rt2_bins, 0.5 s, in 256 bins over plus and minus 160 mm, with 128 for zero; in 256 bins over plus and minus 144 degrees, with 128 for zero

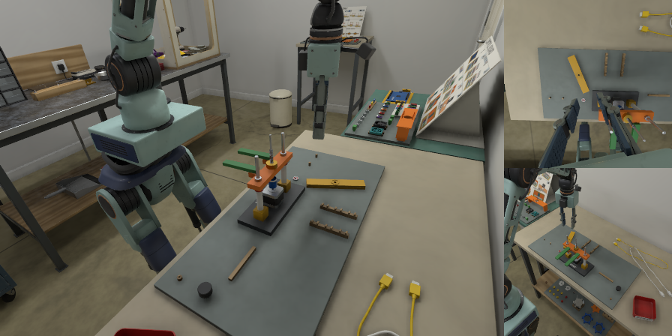R 511 110 196, -1 0 -100, 28 -96 0, 42. Base. Camera 714 -480 475, -48 70 -53, 85 53 -7

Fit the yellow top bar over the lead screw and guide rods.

0 156 153 53 128 128 133 177 128 128 128
